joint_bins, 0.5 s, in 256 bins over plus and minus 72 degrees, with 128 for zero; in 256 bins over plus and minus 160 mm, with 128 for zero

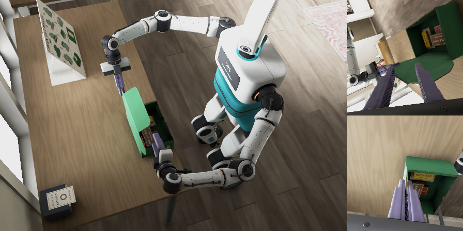R joints 93 26 -85 49 112 -88 -66, 611 -150 183, -3 43 -90, -100 -1 2, 2. L joints 69 43 -48 59 128 -93 4, 553 188 251, -6 -91 -40, 20 38 -90, 43. Torso joints 340. Base. Camera 777 805 1514, -23 -48 -85, -94 35 6

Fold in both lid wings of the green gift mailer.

128 128 128 128 128 128 128 0 148 112 119 100 101 105 68 86 128 128 128 128
